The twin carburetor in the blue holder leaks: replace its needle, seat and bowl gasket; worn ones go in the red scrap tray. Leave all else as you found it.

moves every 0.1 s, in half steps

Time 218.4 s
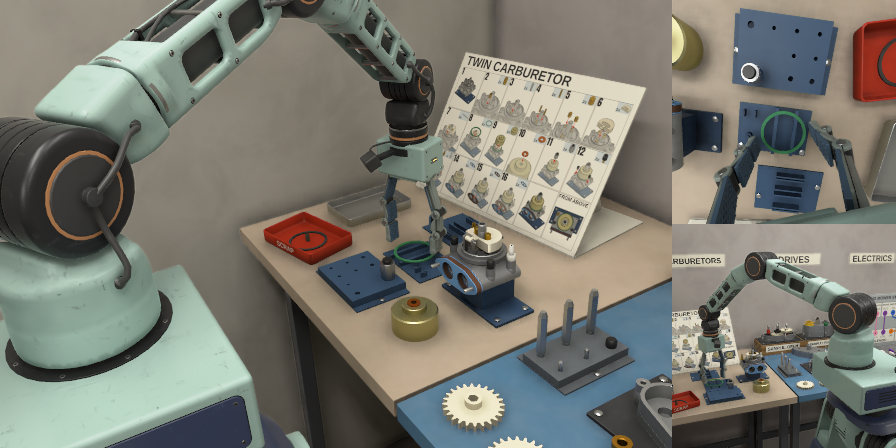C527 R519640510501600500423501564080e480520448

R502526498
R500514498
hold
R500500500
R500500500500500500493
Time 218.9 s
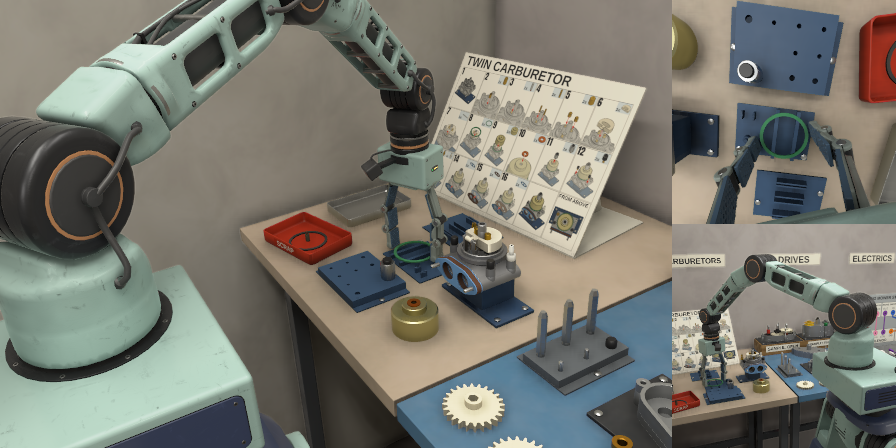C527 R519642509501600500423501564080e480522449

hold
hold
hold
hold
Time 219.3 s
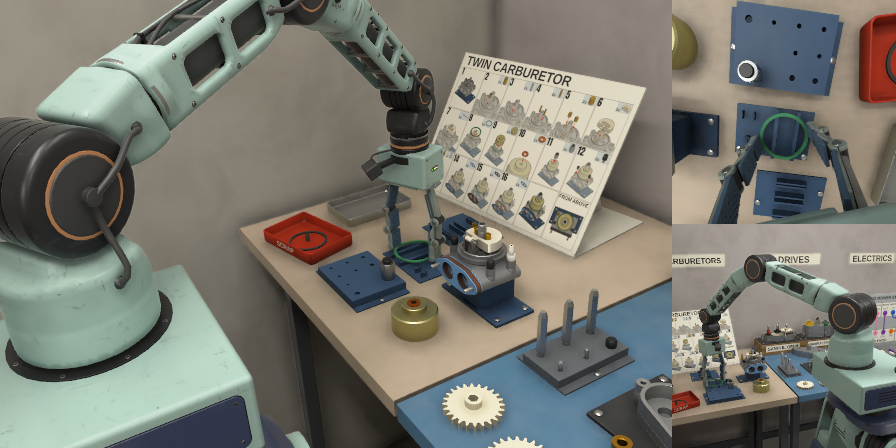C527 R519642509501600500423501564073e480522449

hold
R500490500
R500480500
R500482500
